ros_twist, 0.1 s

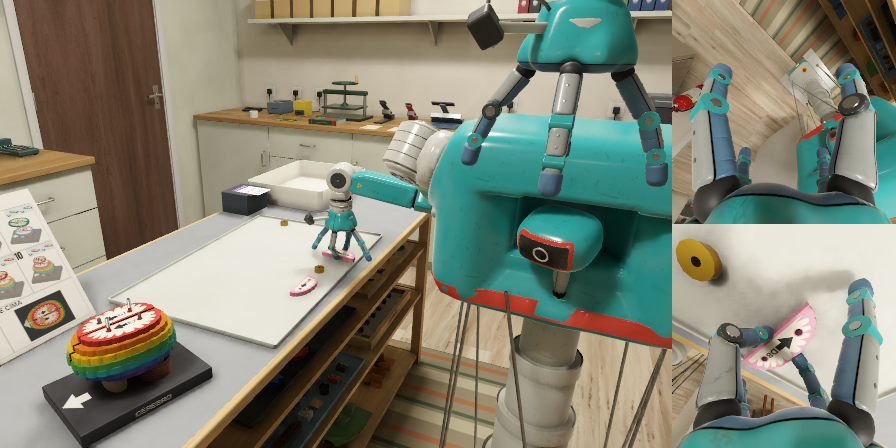R -217 -532 20, -1 0 -100, -100 3 1, 30, tips 0 -23 120, 83 0 119, 0 21 120, -84 0 118. L 417 -18 457, 0 0 -100, 0 -100 0, 126, tips 0 73 123, 73 0 123, 0 -73 123, -73 0 123. Base. Camera 865 -6 550, -84 -42 -35, -45 89 1

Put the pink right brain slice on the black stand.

right_twist: {linear: {x: 0.116, y: -0.050, z: 0.151}, angular: {x: -0.01, y: -0.01, z: 0.13}}
right_gripper: {position: 0.016}
right_thumb: {thumb_x: 0.000, thumb_y: 0.000, thumb_z: 0.000}
right_index: {index_x: -0.015, index_y: 0.000, index_z: 0.013}
right_middle: {middle_x: 0.000, middle_y: 0.000, middle_z: 0.000}
right_ring: {ring_x: 0.010, ring_y: 0.000, ring_z: 0.007}
left_twist: {linear: {x: 0.000, y: 0.000, z: 0.000}, angular: {x: 0.00, y: 0.00, z: 0.00}}
left_gripper: {position: 0.126}
left_thumb: {thumb_x: 0.000, thumb_y: 0.000, thumb_z: 0.000}
left_index: {index_x: 0.000, index_y: 0.000, index_z: 0.000}
left_middle: {middle_x: 0.000, middle_y: 0.000, middle_z: 0.000}
left_ring: {ring_x: 0.000, ring_y: 0.000, ring_z: 0.000}
cmd_vel: {linear: {x: 0.000, y: 0.000}, angular: {z: 0.00}}
